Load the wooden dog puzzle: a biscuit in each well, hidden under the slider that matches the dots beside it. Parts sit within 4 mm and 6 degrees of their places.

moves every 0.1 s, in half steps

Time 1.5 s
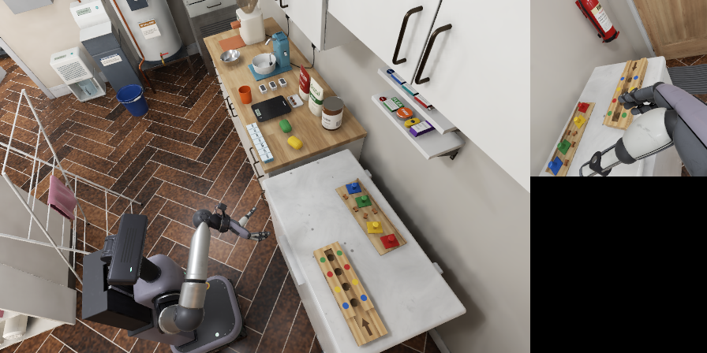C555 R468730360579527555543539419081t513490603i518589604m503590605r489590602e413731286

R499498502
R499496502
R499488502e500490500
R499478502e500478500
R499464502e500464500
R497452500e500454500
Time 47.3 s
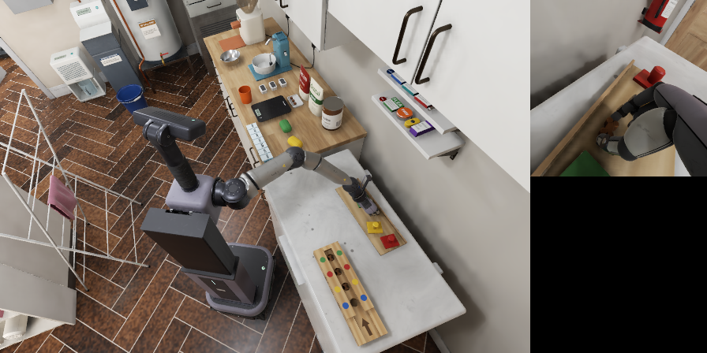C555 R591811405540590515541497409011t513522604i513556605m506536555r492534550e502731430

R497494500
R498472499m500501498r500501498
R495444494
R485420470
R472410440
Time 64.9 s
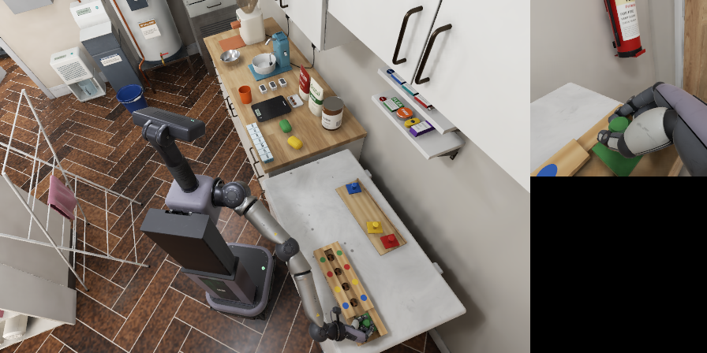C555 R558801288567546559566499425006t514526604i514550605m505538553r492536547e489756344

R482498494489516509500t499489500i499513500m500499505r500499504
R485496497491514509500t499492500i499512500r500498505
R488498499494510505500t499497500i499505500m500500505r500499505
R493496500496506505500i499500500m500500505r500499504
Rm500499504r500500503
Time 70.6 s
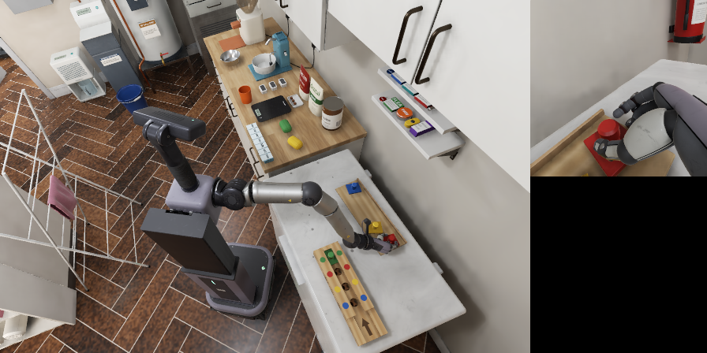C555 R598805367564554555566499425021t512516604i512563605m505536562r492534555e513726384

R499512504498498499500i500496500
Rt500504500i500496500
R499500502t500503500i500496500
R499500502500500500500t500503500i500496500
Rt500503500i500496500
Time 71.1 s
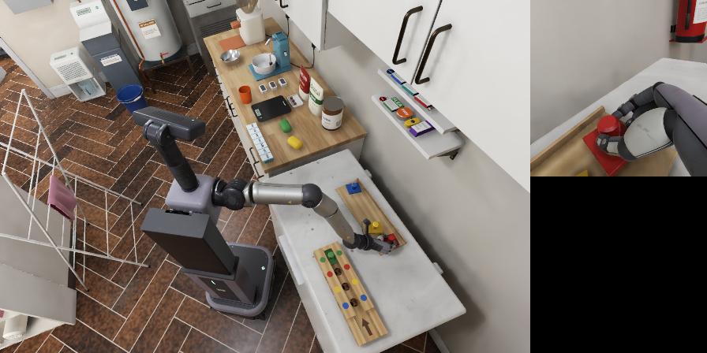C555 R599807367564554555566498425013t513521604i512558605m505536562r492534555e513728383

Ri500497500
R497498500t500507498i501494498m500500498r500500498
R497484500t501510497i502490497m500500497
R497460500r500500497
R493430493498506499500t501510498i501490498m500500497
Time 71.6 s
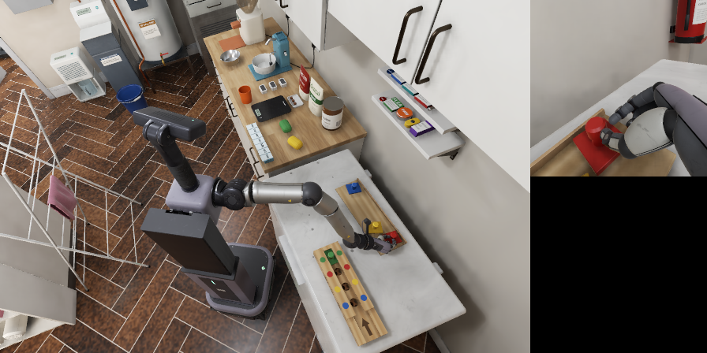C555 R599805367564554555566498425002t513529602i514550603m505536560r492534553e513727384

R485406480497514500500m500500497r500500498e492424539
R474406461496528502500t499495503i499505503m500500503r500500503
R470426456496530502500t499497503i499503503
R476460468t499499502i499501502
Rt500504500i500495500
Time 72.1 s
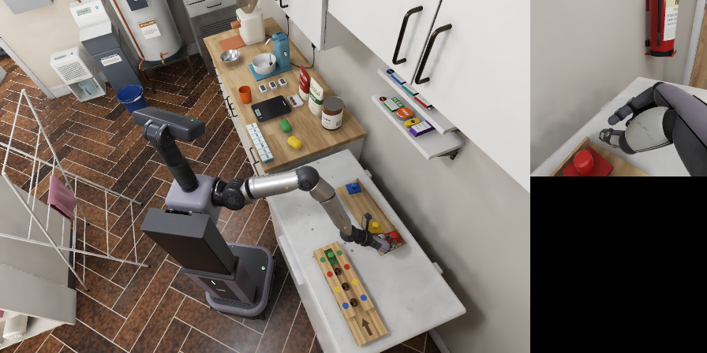C555 R594789360571556543554497416001t513529605i513550606m505536562r492534555e511713391

R495496496500504500500t500506500i501494500
Rt500505500i501494500
Rt500505500i501495499
R499498502t500504499i501494498
Rt500507497i501492497m500500498r500500499
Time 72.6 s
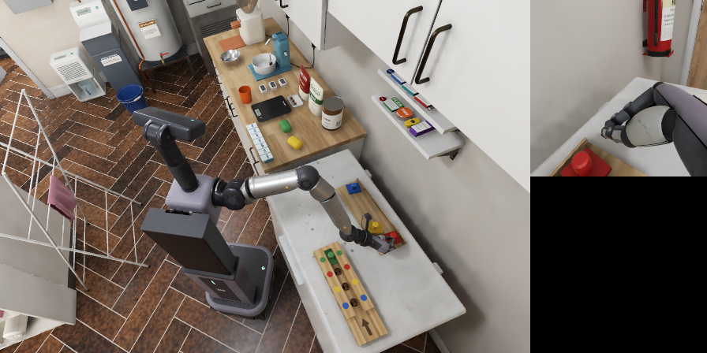C555 R594789360571556542553497415000t513533605i514542605m505536562r492534555e511712392

Rt500505498i500498499r500500498
Rt500504499i500501500m500500499r500500499
Ri500501500m500500501
Rr500500501
Ri500501500
Rt500504499m500500501r500500501
hold
hold
hold
Ri500501500
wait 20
Rt500504498i500499499m500500499
Rr500500499
Ri501500500
Ri501500500
Rt501505499
Ri500499499m500500499
Rr500500499
Ri500500499
Rt500503499i500501500
Ri500502500m500500501r500500501
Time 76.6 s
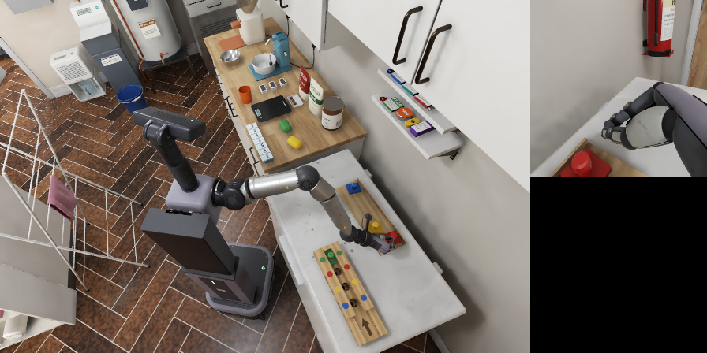C555 R594789360571556543553497415000t512533605i515541605m505536560r492534553e511713392

hold
Ri500501500
Rt500504499
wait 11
Rt500503499
hold
hold
hold
hold
hold
Rm500500499
Rt500504499
hold
hold
Rr500500499
hold
Ri500500499
Rt500505498i500499499
Rt501504498i500500499
Rt501503499i500501500
hold
Rt500504498i500500499
Rt500504499m500500499
hold
Rt501505499r500500499
Rt501504499i500501500
Rt501503499i500502500r499500500
Ri500502500m500500501r500500501
hold
Rt500504499i500501500
R498498503i501501500
R500504510501500498500t500497500i500508502
R503512517t500486500i499520502m500500501r500500501
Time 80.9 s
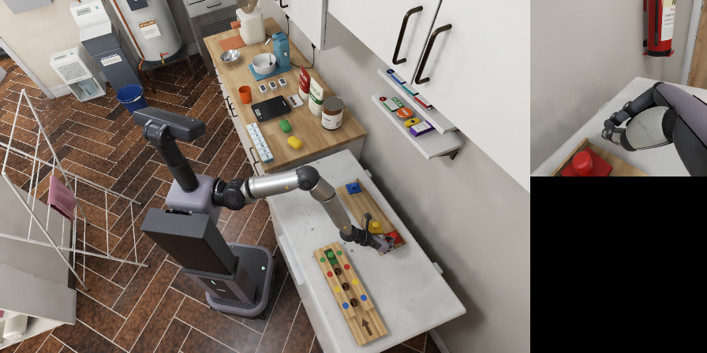C555 R594789360571556543553497415000t511532604i516542605m505536560r492534554e511713392

R505518523502500497500t501480500i498524501m500500502r500500502
R509520526504500495500i498522500
R509520526i498510498
R507520525504500495500t500497499i499502498
R506518526
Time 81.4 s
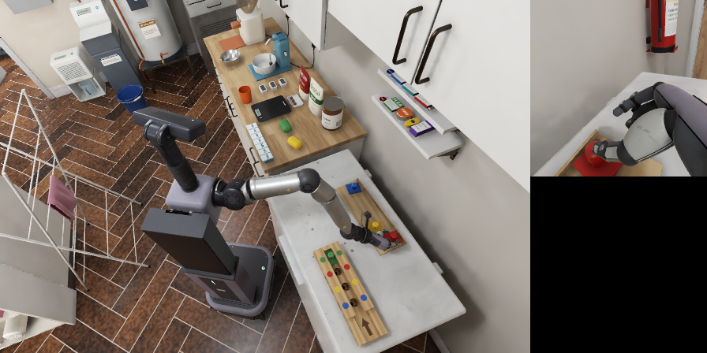C555 R597794365573553544553498415025t512513604i513565606m505536562r492534555e511716391

R505516523504500498500t500501500
R503510517
R501504508501500498500i500499500
R499500504
Rt500501500
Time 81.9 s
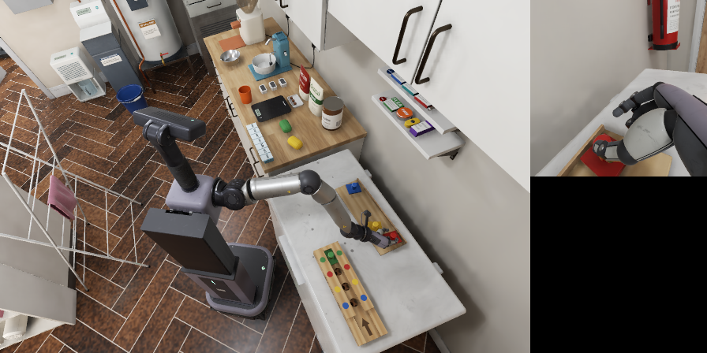C555 R597796368573552544553498415024t512514604i513564605m505536562r492534555e512718390

hold
hold
R502506504
R511520508
R519534514
R526544516
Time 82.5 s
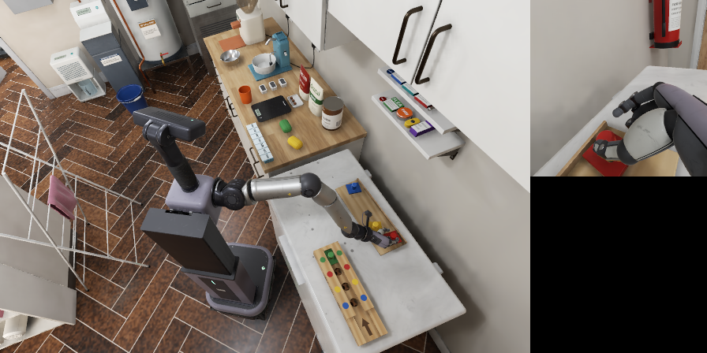C555 R600800369573552544553498415023t512515604i513564605m505536562r492534555e512721389

R521546515
R516542512i499499500
R507532507t500504500i499495500
R502520504i500495500
Rt500504500i500494500
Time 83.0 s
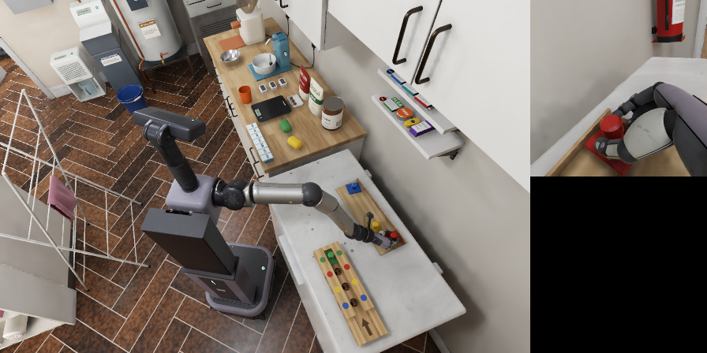C555 R603807371573552544553498415018t513517604i512560606m505536562r492534555e513729384

R499502502t500504500i500494500
Rt500504500i500494500
Rt500504500i500494500
Rt500501500i500497499
Rt500505499i501494498m500500499r500500499
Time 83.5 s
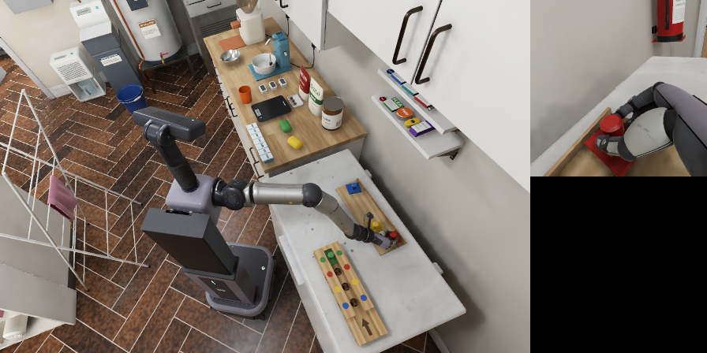C555 R603808371573551544553498415012t513520605i513554606m505536562r492534555e513730384

Rt501509498i502491497m500500497r500500497
Rt501511497i502490497
Rm500500497
Rt501511497i501490497m500500497r500500498
Rt500508498i501492497m500500498r500500498
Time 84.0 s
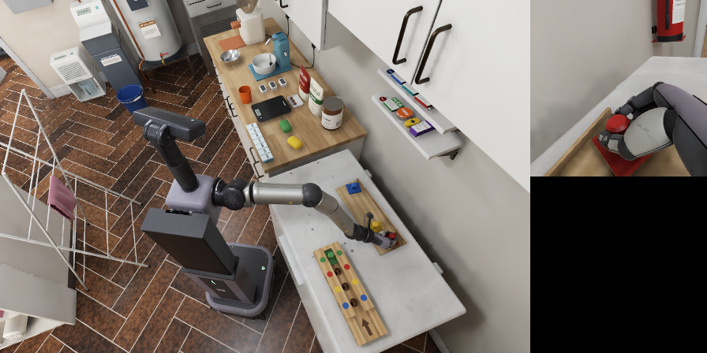C555 R603808371573551544553498415004t514526603i514549604m505537557r492534552e513730384

Ri501493498m500500498r500500498
R499492502m500500498r500500498
R499472502t500508498m500500498r500500498
R497446498500502500500i500494498m500500498r500500498
R488416486499508502500t500508498m500501498r500501498
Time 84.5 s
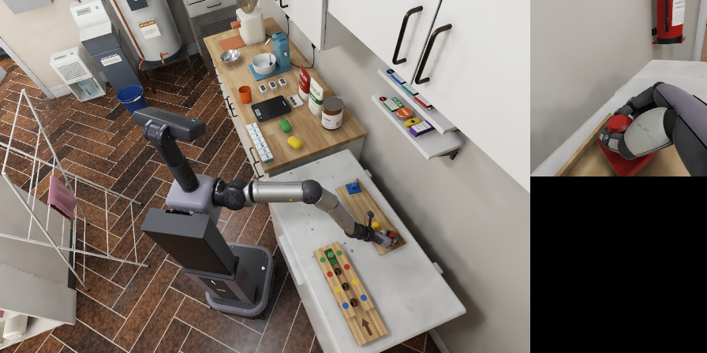C555 R603804371573551544553498415003t513527603i514546604m506537554r492534549e513727386

R478400469497516500500
R464404447496528502500t500508498
R454424427493538503500r500501499
R447450413493544503500
R443472405492546501500
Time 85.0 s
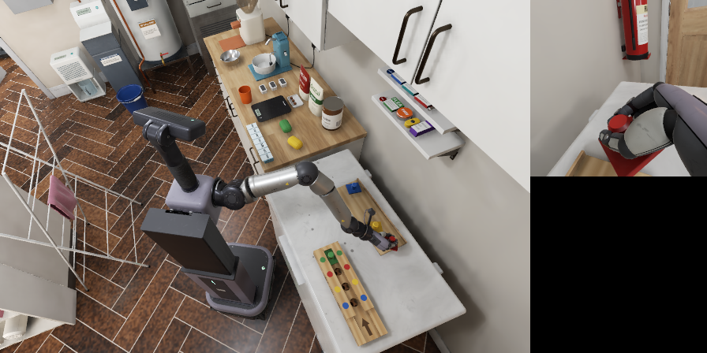C555 R596788360579554528535497407002t513527603i514546603m506538552r492536547e510712396

R442486402492546501500
R441494401490546503500
R441496401490546503500
R439498400492546504500
R441498401492546504500
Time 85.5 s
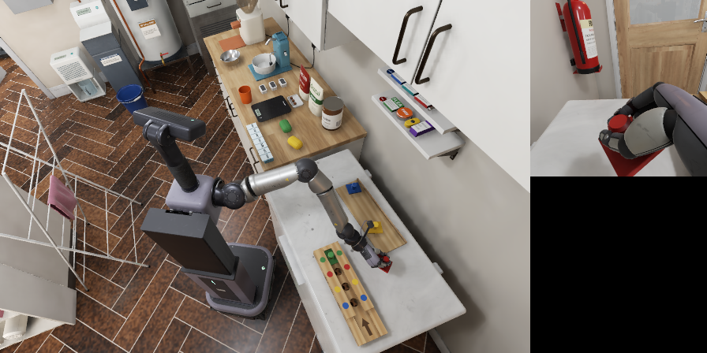C555 R583786336582556495501491400002t513527603i514546603m506538552r492536547e510714401

R441498401492546504500
R441498401490546503500
R441498401492546501500
R441498401492546501500e509546487
R442498399492546501500
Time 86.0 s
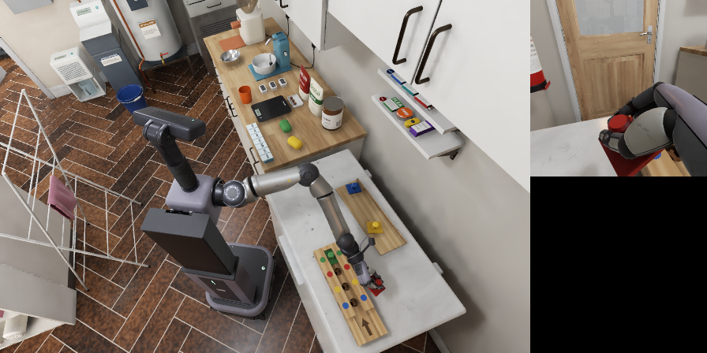C555 R572787314575557466469484406002t513527603i514546603m506538552r492536547e512723402

R444498400493546503500
R442504399493544503500
R442514402493542503500
R445524409495536504500
R456534431496524502500
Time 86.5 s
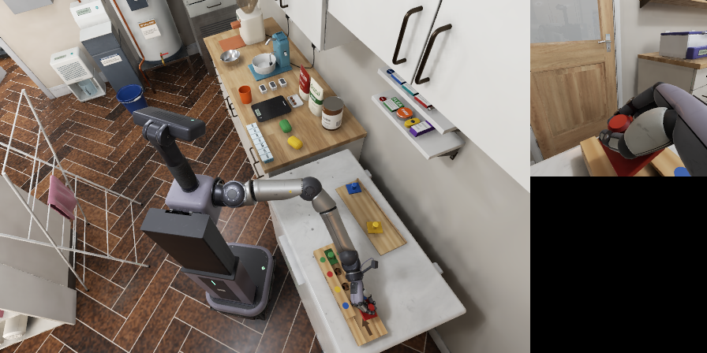C555 R560789293560556443444479420002t513527603i514546603m506538552r492536547e513727389

R470536456497514500500
R485526480
hold
R496502499500500500500
hold
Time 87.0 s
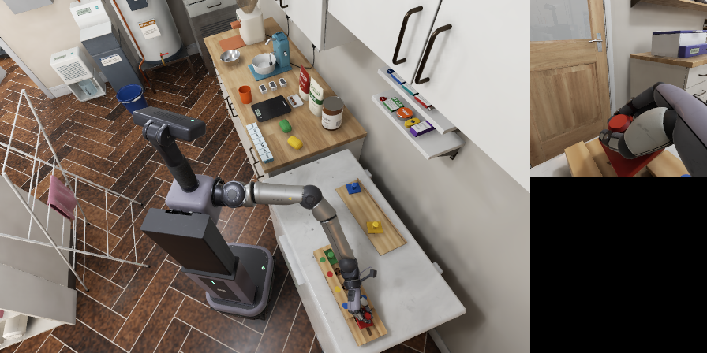C555 R558793289558556440441479422002t513527603i514546603m506538552r492536547e513731383

hold
R500498500500498500500
R507502487501492496500
R512508477503484490500
R513520472504482488500
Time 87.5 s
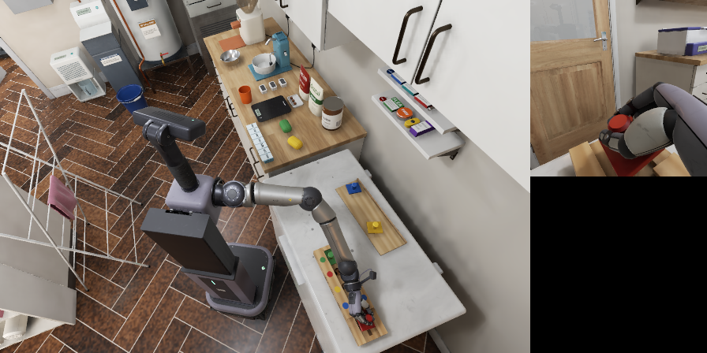C555 R559794286563554444444481419002t513527603i514546603m506538552r492536547e513732381

R508528479504484491500
R505528489
R503524500
R505514504
R504508505501500498500
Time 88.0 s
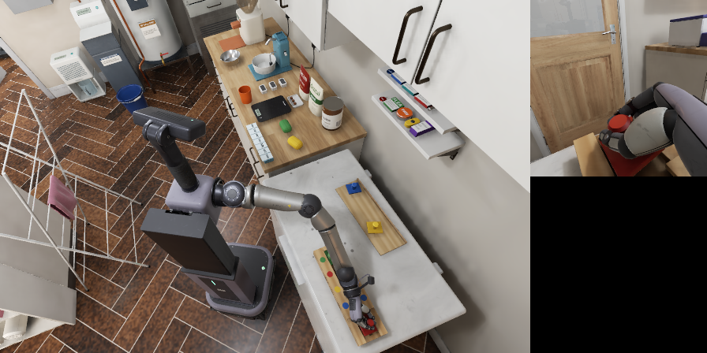C555 R561800284567553448448484416002t513527603i514546603m506538552r492536547e511736376

R500506503504500488500
R494508501508500479500t500509498i501495499
R490508500510500473500
R490508500509500474500t501506498i501496499
R492504501506500485500t500502499i500498499
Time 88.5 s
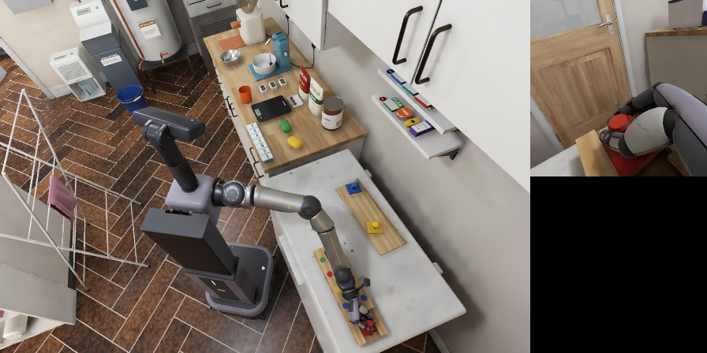C555 R560801284574545451447496415002t513528603i514547604m506538552r492536547e511736375

R490500503505498494500t500499500i500500499
R488496506505496504500t500498500i499502500
R484494508505494506500t500497500i499503500
R482492512506492509500t500496500i499504500
R482492512507492510500t500492501i499510501m500499504r500499504
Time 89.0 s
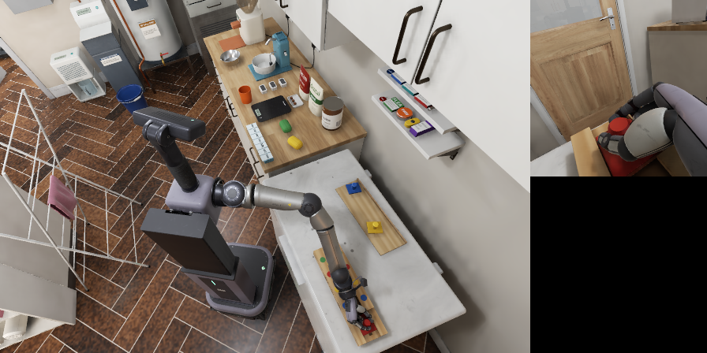C555 R558801285575549455450498413009t513523604i513551604m506538552r492536547e512735377

R483494510506494509500i499510501r500498505
R487494508504496508500t500496501i500508501m500499506r500498505
Rm500500505r500499505
Ri500502500m500500505
hold
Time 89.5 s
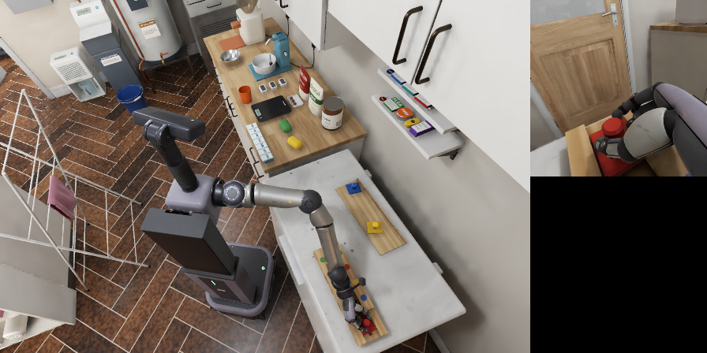C555 R556801286574553459452498412019t512518605i513561605m506537561r492533555e512734379

Ri500501500m500500502
hold
hold
R497496500499488502500
R497496498500474503500
R495496496499462504500
